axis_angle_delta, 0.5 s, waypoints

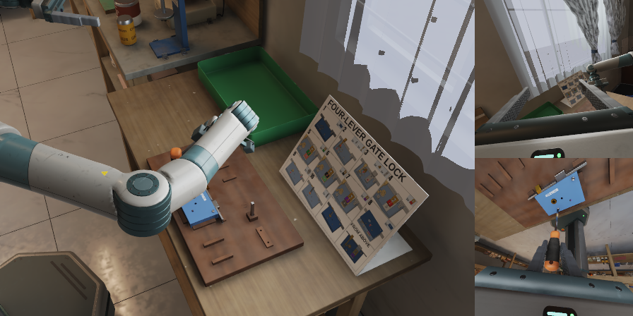R 477 -438 200, -32 57 -75, -86 -50 -1, 33. L 557 -101 512, 56 -83 -7, -83 -55 -12, 128. Base. Camera -51 -1135 1125, 51 47 -72, 67 -74 0

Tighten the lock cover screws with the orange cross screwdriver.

right position: 0.0 0.0 -0.5; rotation: 0.02 0.02 -1.00 6.4; gripper: 0.0
left position: 0.0 0.0 0.0; rotation: 0.06 0.99 0.10 0.1
base: 0.0 0.0 0.0
